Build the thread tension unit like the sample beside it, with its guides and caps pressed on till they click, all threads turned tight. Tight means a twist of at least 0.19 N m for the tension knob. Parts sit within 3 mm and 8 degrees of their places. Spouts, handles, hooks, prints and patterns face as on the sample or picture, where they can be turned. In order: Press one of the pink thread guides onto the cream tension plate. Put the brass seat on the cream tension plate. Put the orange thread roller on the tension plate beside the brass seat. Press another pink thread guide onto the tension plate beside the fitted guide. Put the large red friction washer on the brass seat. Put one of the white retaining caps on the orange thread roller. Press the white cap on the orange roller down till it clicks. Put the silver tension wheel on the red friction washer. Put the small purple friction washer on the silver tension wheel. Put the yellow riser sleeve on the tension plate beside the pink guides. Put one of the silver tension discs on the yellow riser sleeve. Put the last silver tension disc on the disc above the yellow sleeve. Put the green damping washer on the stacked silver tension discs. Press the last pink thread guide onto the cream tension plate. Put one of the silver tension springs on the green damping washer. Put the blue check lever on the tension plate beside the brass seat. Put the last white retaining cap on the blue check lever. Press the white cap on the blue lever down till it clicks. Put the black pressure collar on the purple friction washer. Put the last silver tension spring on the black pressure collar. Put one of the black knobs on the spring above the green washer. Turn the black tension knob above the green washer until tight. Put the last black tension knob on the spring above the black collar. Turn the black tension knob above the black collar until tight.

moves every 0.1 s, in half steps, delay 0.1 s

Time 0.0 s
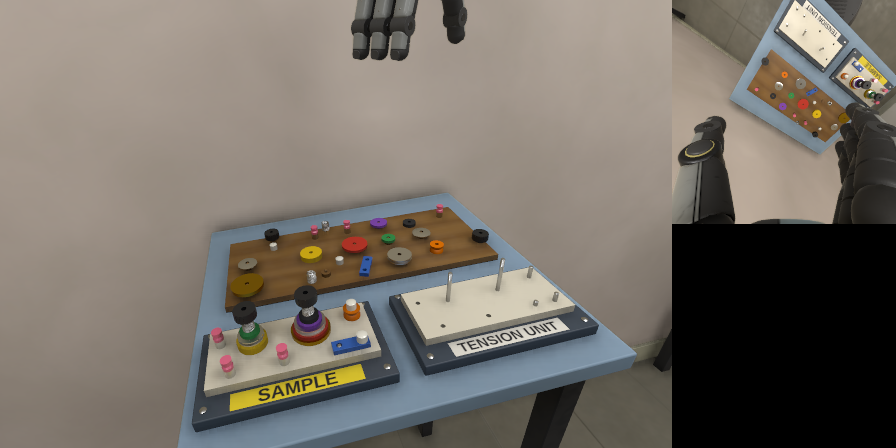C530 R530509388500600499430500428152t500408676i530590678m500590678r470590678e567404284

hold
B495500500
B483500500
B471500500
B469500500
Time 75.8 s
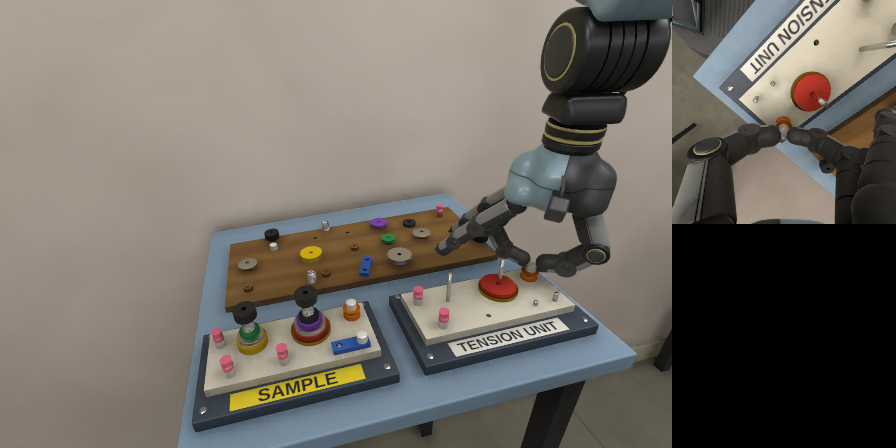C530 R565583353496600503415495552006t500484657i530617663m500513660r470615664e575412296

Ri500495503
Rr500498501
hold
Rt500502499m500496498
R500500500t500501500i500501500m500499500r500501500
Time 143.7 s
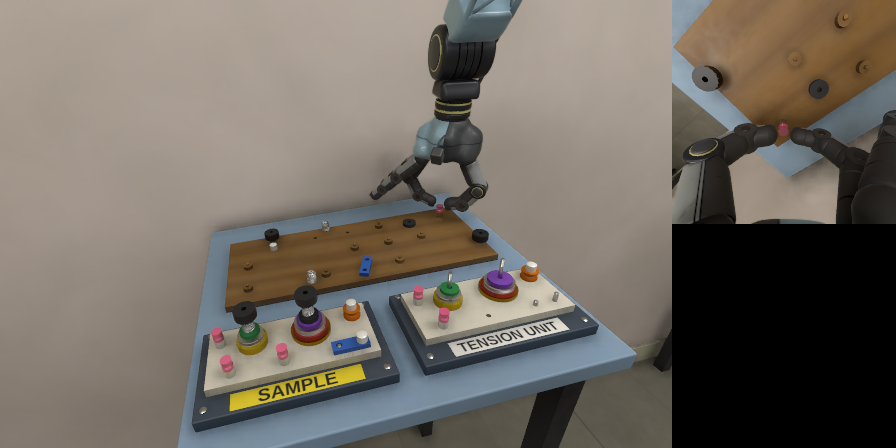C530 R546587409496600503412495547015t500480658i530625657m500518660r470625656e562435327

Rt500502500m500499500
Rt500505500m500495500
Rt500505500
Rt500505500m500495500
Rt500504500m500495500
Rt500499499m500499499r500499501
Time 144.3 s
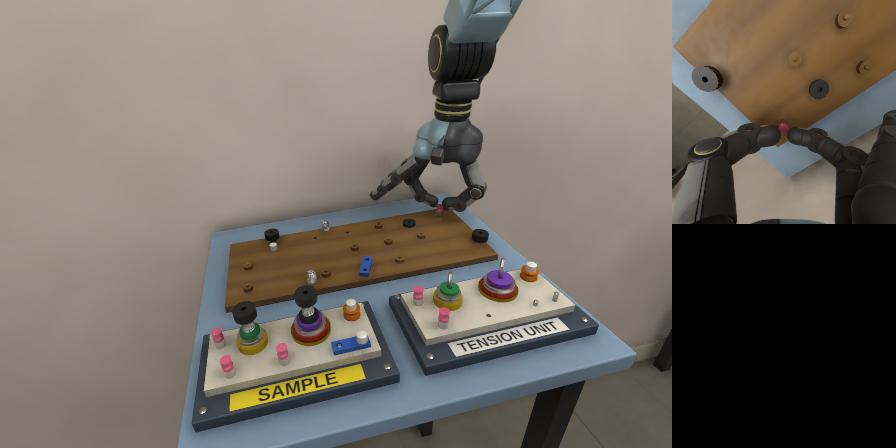C530 R546587409496600503412495547006t500484658i530625657m500514660r470625656e562435327

Rt500500498i500497502m500496498r500495504
Ri500494505r500493506
Rt500502499i500493506r500493506
Ri500492506r500492506
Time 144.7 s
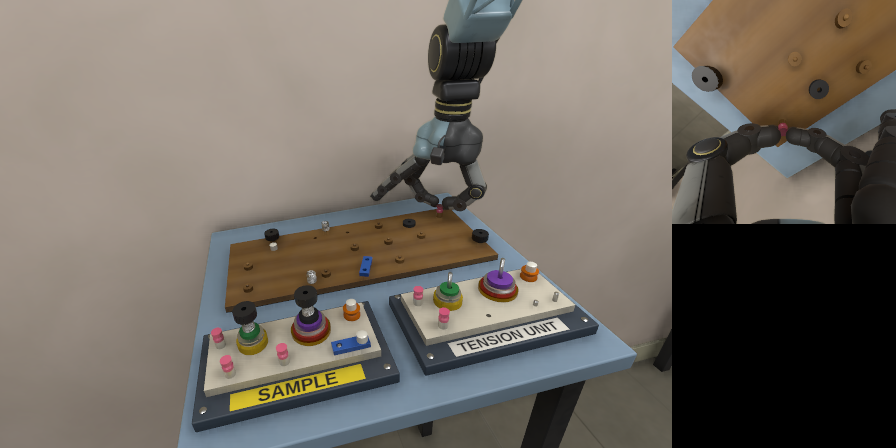C530 R546587409496600503412495547006t500484657i530622659m500512660r470621660e562435327

Ri500492506r500492506
Ri500493505r500493505
Ri500492505r500493505
hold
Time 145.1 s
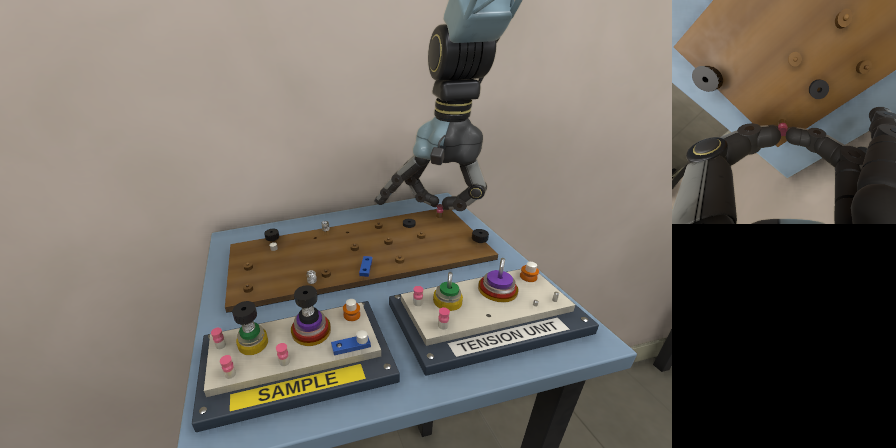C530 R546587409496600503412495547005t500484658i530613667m500512660r470612667e562435327

R500498500t500503499i500495503m500496498r500496502
R500494500i500496502
R500486500i500496502r500498501
R500480498r500497502
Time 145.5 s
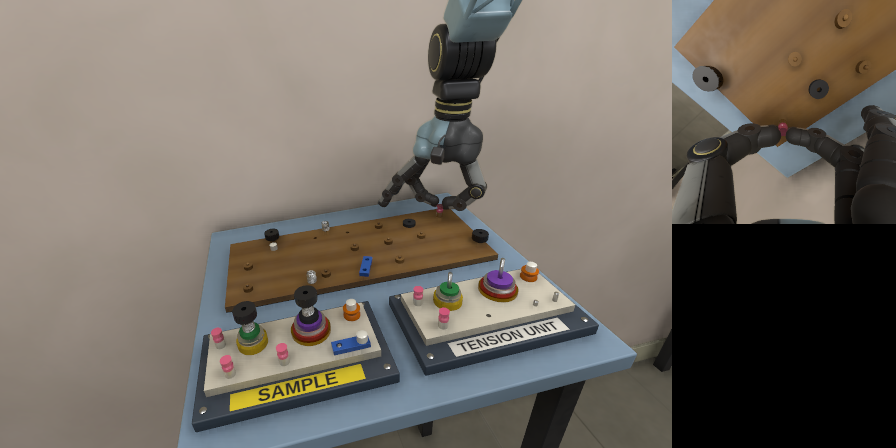C530 R546587409496600503412495547005t500484658i530606671m500512660r470606670e562435327

R499478490500502500500
R500478476498506500500
R499476448498514500500
R499472422500524500500
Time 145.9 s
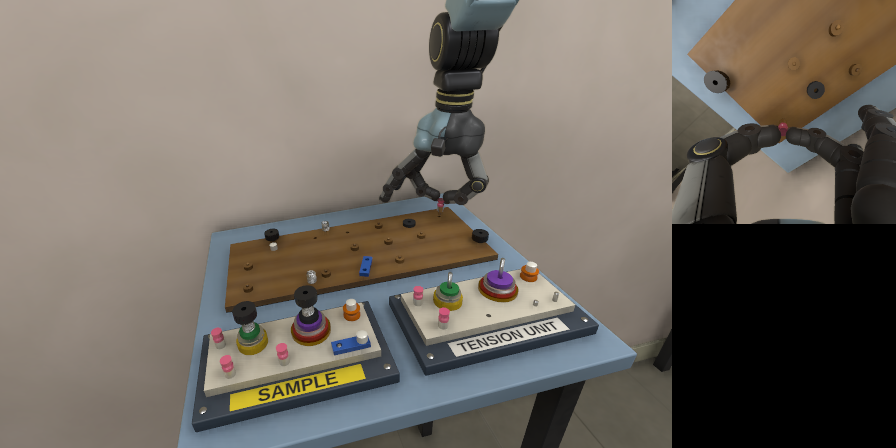C530 R546583407496600503413495549005t500484658i530603672m500512660r470604672e562432323

R499470400500530500500
R498470389500532500500
R498474387498532500500
R498474387498532500500
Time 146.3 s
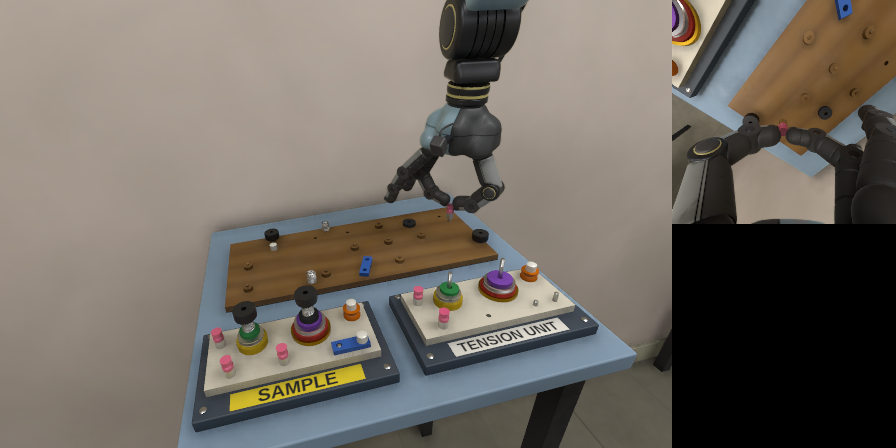C530 R546577388496600504424494565005t500484658i530603672m500512660r470603672e561421309

R496474389498532500500
R496474387498532500500
R498474387498532500500
R498476389498532500500
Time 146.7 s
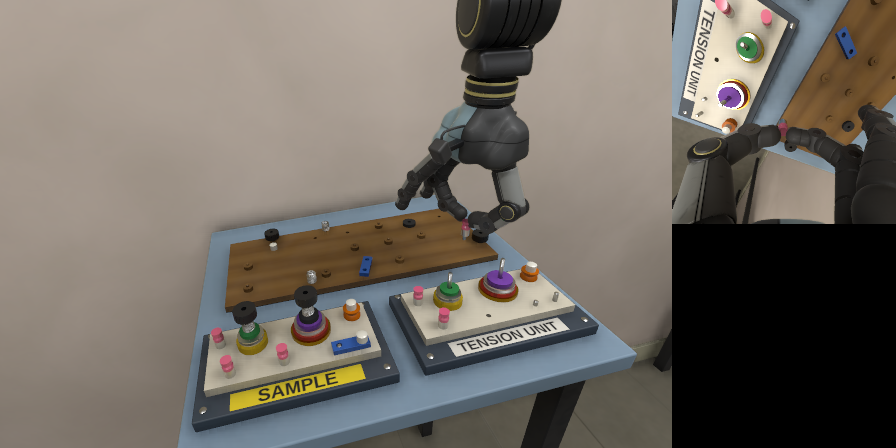C530 R546571365497600505441494581005t500484658i530603672m500512660r470603672e561411290

R498488391498530500500
R497506397498530500500
R497532423498524500500
R498548452498518500500
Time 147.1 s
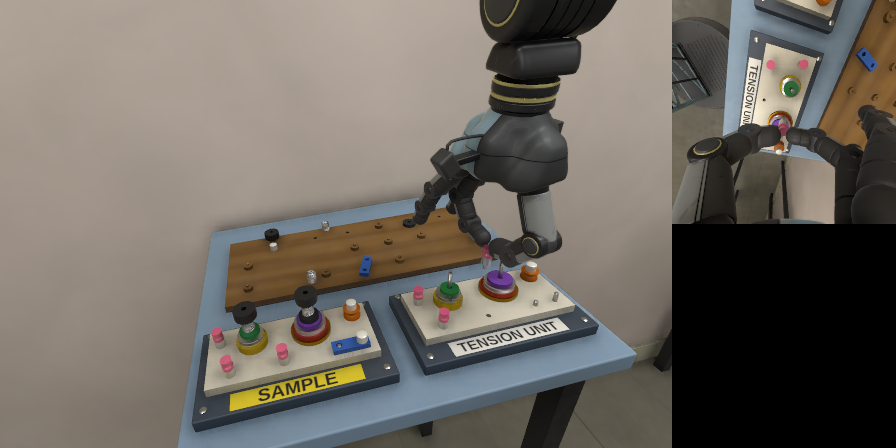C530 R545569342498600506461494592005t500484658i530603672m500512660r470603672e563405274

R498546478498510500500
R501532492
R502516498
hold
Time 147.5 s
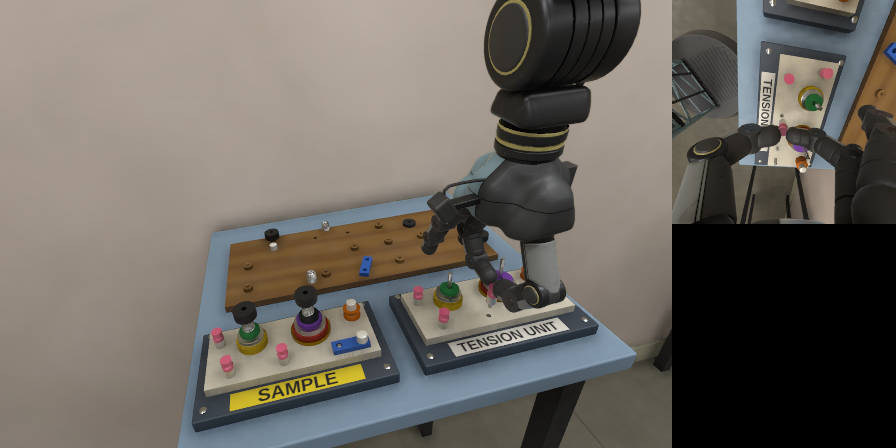C530 R545577335499600505469495595005t500484658i530603672m500512660r470603672e560406277

hold
hold
hold
hold
hold
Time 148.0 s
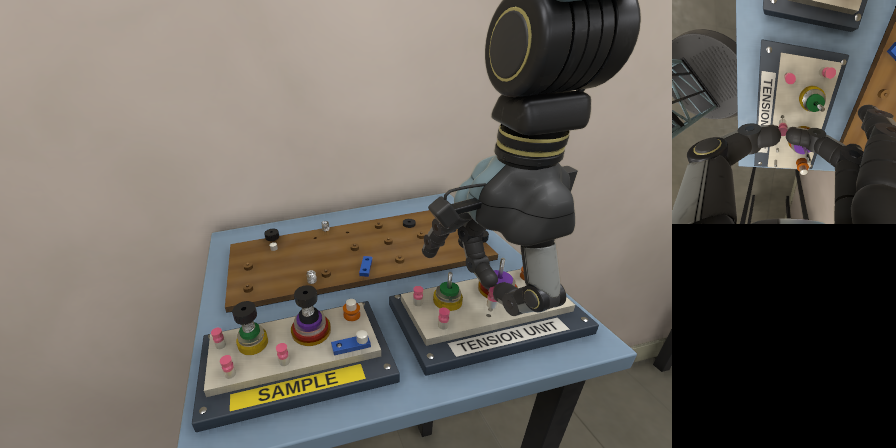C530 R545578335499600505469495595005t500484658i530603672m500512660r470603672e560407278

R498502500
R498506500
R498510500
R500510500
R500506500
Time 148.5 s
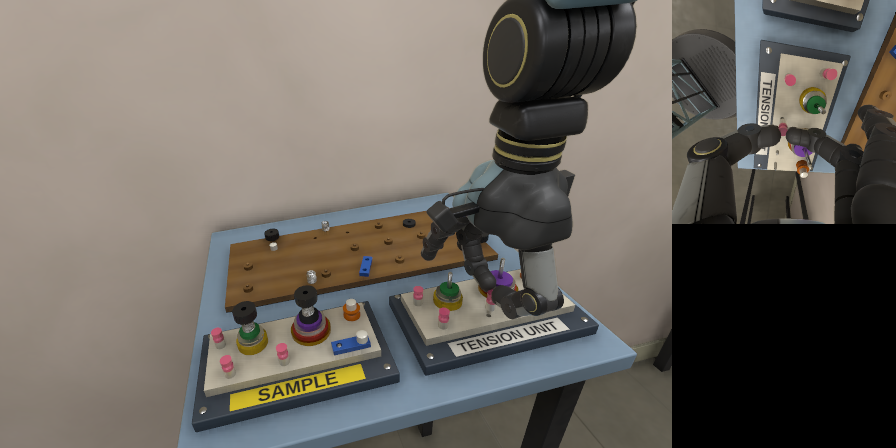C530 R545579335499600505469495595005t500484658i530603672m500512660r470603672e559407279

R500504500
R500506500
R500506500
R500506500
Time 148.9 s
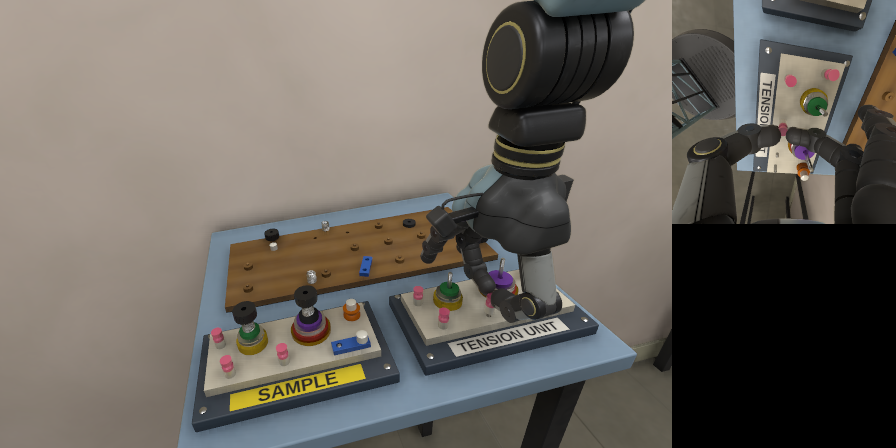C530 R545581335499600505469495595005t500484658i530603672m500512660r470603672e558408281

R500506500
R500506500
R500506500
R500504500
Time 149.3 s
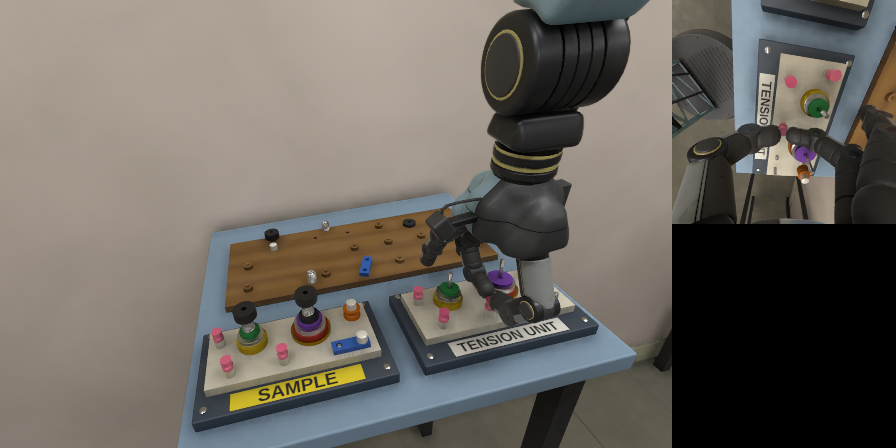C530 R545582335499600505469495595005t500484658i530603672m500512660r470603672e558408282

R500504500
R500506500
R500500500
hold
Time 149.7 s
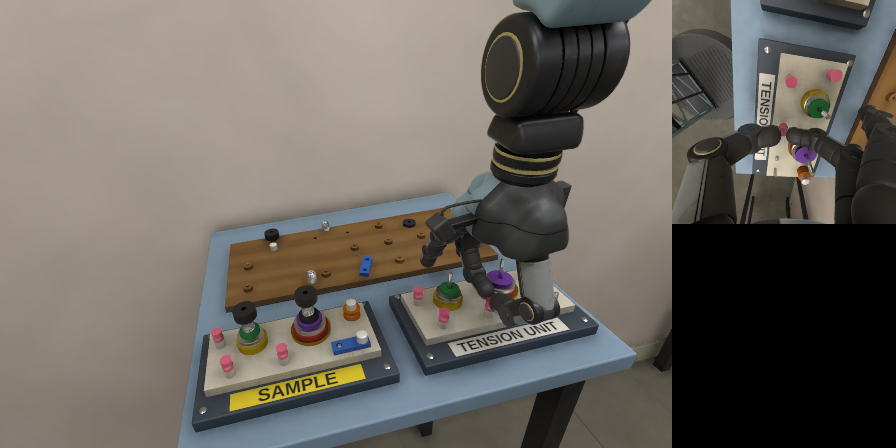C530 R545582335499600505469495595005t500484657i530603672m500513659r470603672e557409283

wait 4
R500502500t500504498i500501500m500494497r500501499
R500506500t500508496i500502499m500487493r500502499
R500508500t500513493i500500501m500480488r500500499
R500510500t500514492i500495502m500478486r500496502
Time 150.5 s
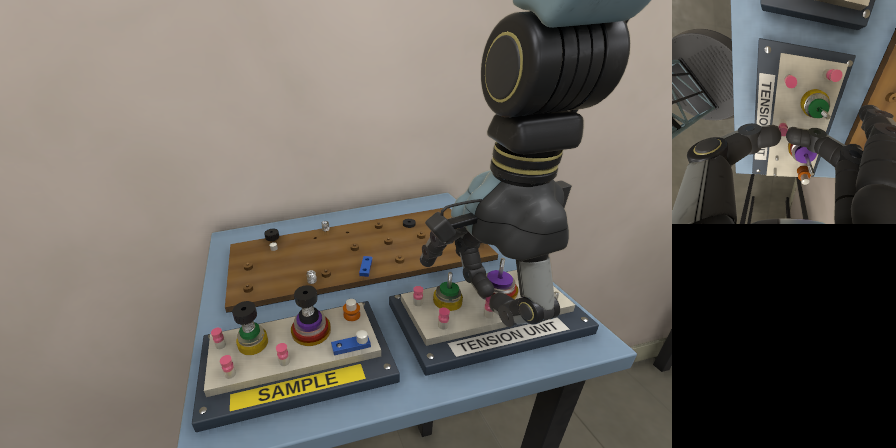C530 R545582335498600505469495595005t500484657i530604671m500513659r470604672e558409283

R500512500i500494503r500494503
R500514500m500477486r500494503
R500516502i500495502r500495503
hold
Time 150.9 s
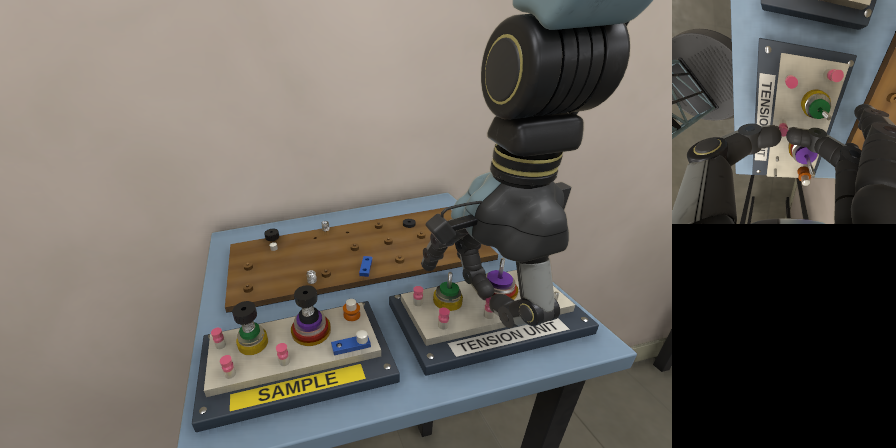C530 R545583335498600505469495595005t500485657i530599674m500513659r470599674e557409283

R500512502
R500506500
R500500500
R500496500
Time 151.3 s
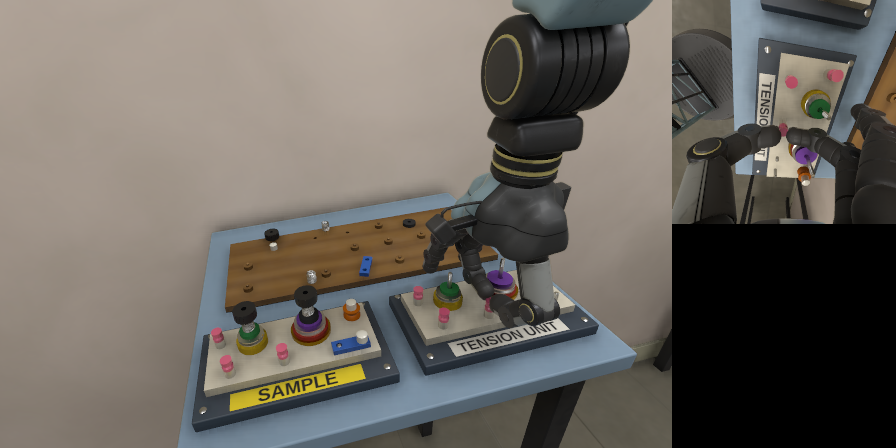C530 R545583335498600505469495595005t500484657i530596675m500513659r470596676e557409283

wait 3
Rt500507496m500488493
R500500500t500500499m500499500
Rt500499500m500501500
Rt500499500
Rt500498500m500502500
Ri500504498m500503500r500504498
Rt500496500i500516492m500505500r500516491
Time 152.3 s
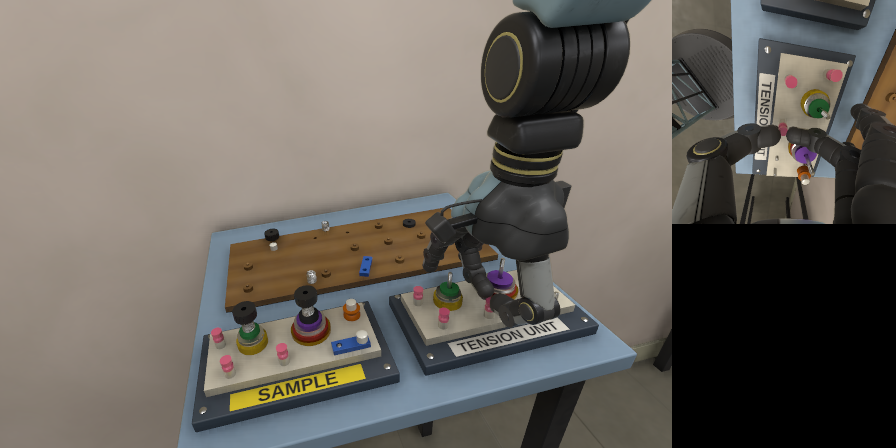C530 R545582335498600505469495595007t500483658i530595675m500513660r470596676e558409283

Rt500501500i500520489m500501500r500520487
R500492500t500498500i500516490m500503500r500520487
R500480500t500498500i500514490r500514490
R490460505500498500500i500510492r500509493
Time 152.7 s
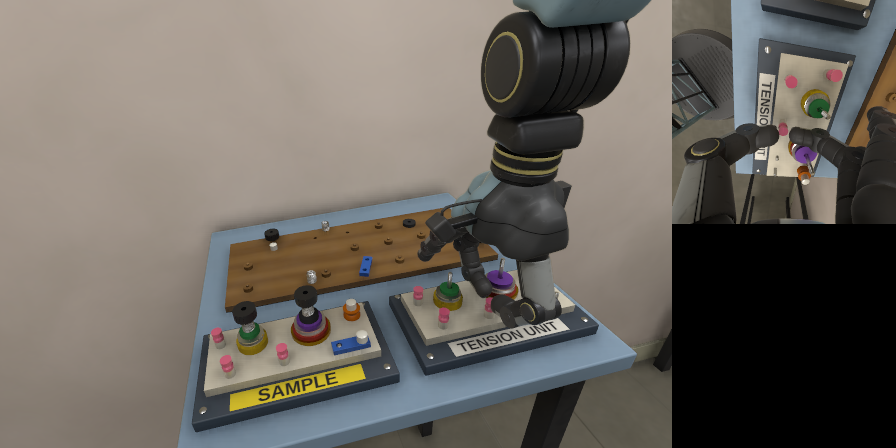C530 R545582335499600505469495595011t500482658i530614666m500516660r470615665e558408282

R475444512500494500500i500507494r500504496
R448448523500490500500r500502498
R425470533500486500500i500504496r500504497
R408496542498484500500
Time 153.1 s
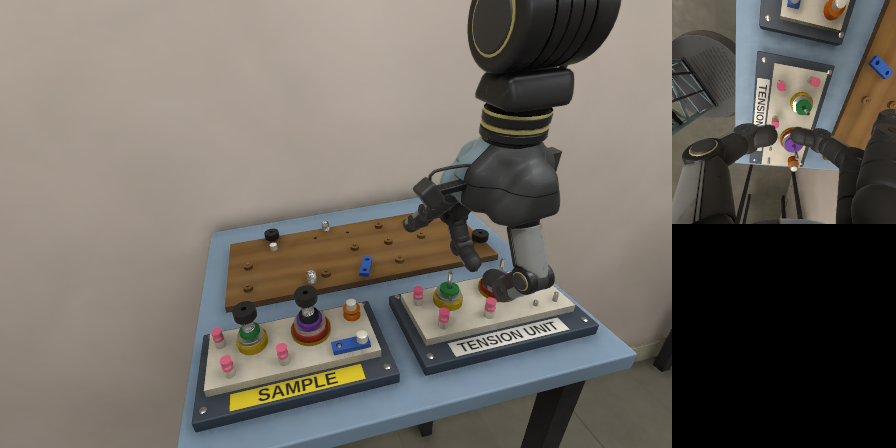C530 R540572338498600505465494594015t500480658i530621660m500518660r470621660e560406274

R402514543498484500500r500503497
R404522542500486500500i500503497r500501499
R404524544502484502500
R404522544502484502500
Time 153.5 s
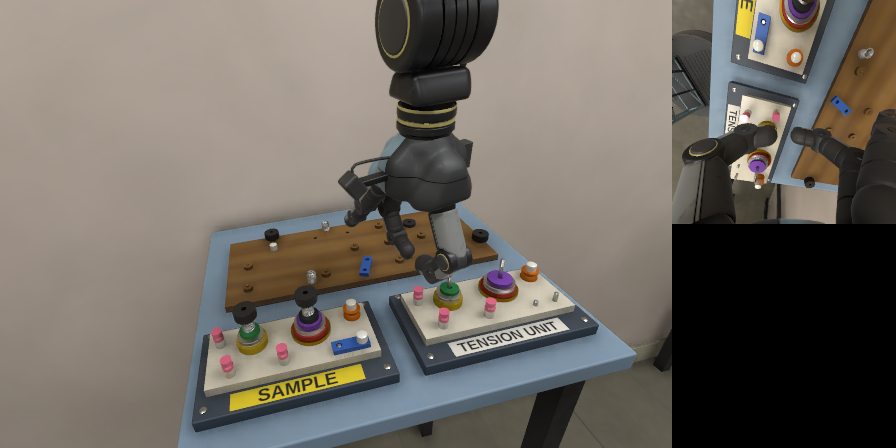C530 R520573346498600504455496589016t500480658i530621660m500518660r470625657e550410282

R406522544500484502500
R406522540500486502500i500503497
R410524540502486502500
R421522535502488500500
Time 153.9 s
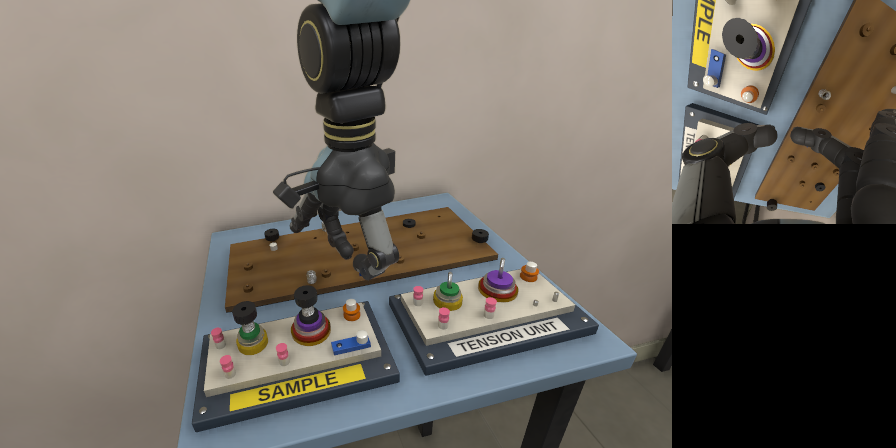C530 R500578355498600504445496584016t500480658i530620661m500518660r470625657e538418291

R433520530502490500500i500503497
R454518522502492502500
R473516514i500503497
R487510507500498502500i500506494
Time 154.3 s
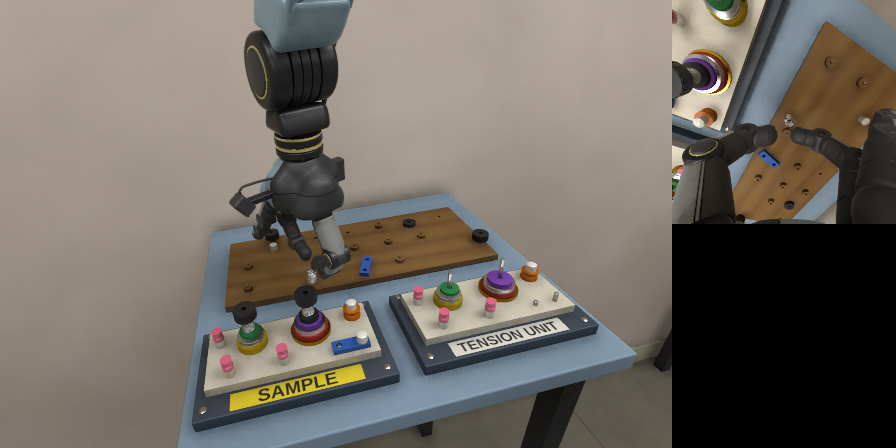C530 R486583361498600504439496579016t500480658i530619662m500518660r470625657e530425296

hold
hold
hold
Ri500506495
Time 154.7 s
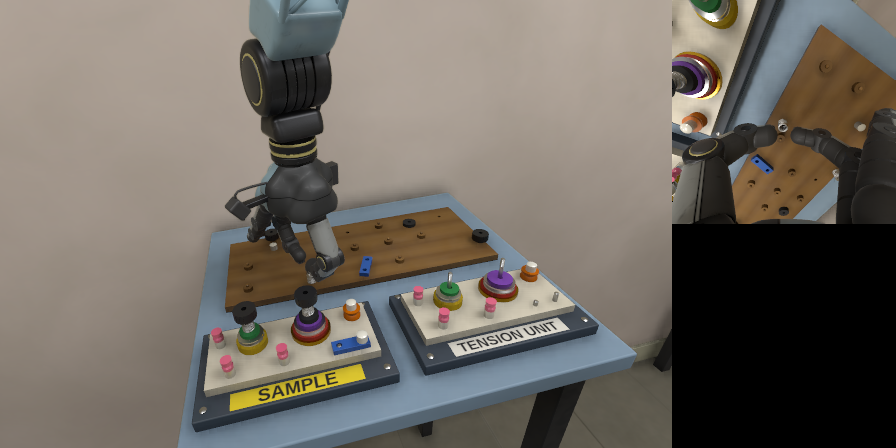C530 R484584362497600504438495578016t500480658i530619662m500518660r470625657e529426298

hold
Ri500504497
Ri500502498
hold
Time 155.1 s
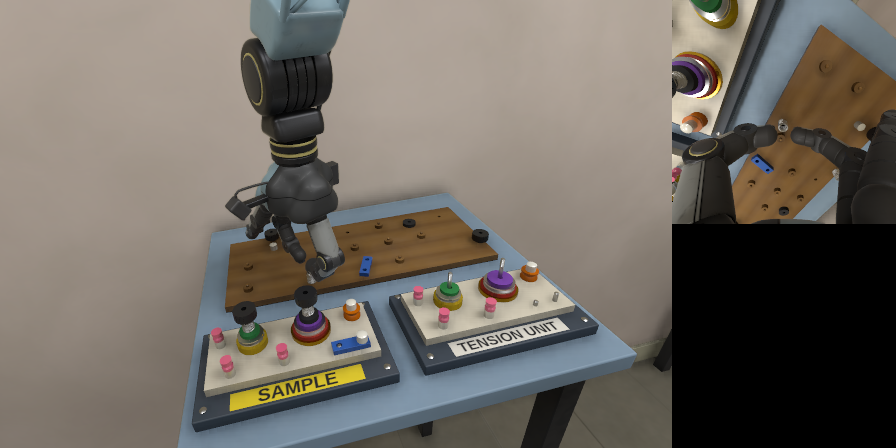C530 R484584362497600504438495578016t500480658i530624658m500518660r470625657e529426298

hold
R502504502i500501499
R504506504
R506510505
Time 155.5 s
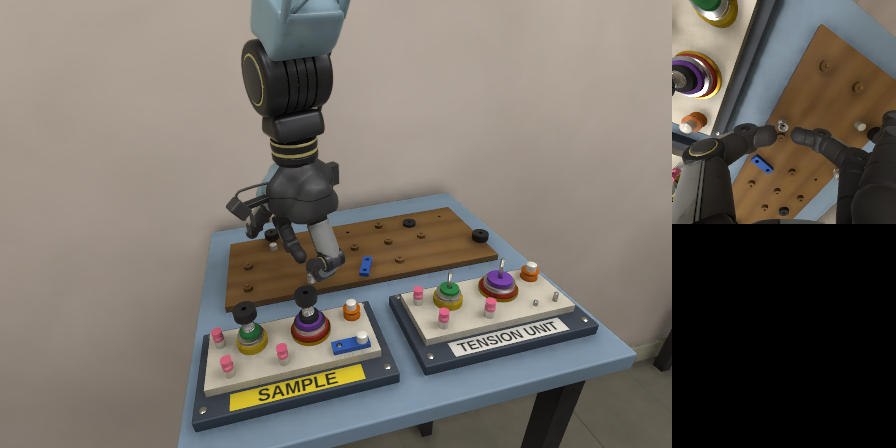C530 R485585363497600504438495578016t500480658i530624657m500518660r470625657e529426298

R504514504
R502518502
R500518502
R500514500
